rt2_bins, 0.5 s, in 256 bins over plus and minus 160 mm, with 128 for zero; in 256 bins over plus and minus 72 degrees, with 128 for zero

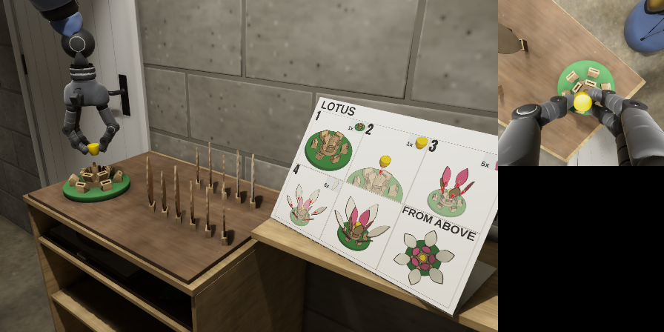R 301 -835 149, -1 -1 -100, 26 96 -1, 20, tips 0 -22 176, 15 21 177, -15 21 178. Base. Camera -789 -1012 511, 90 -21 -38, -22 -98 1

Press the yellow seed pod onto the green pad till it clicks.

0 141 132 114 128 128 129 246 128 128 128 128 128 128 128 128 128 128 128 128
